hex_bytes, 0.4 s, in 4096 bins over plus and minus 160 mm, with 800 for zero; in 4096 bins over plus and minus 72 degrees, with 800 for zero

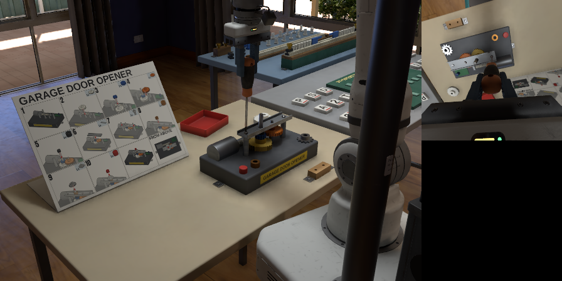R 82 351 1120, -1 100 0, -82 0 -57, 31. Base. Camera 645, -1 44 90, 100 3 0

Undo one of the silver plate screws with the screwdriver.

7FF7FF7FE7FC805D53CD9800800800
